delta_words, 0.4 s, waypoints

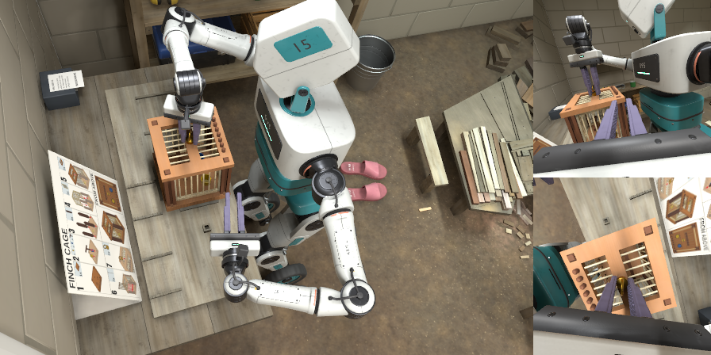R -78 1209 772, 0 100 0, -99 0 17, 25. L 56 1194 576, -5 7 100, 100 1 5, 21. Base. Camera 2328, 11 87 47, 99 -12 0

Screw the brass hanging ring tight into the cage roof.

R down 1 cw 43 close 25 L right 0 B500500500
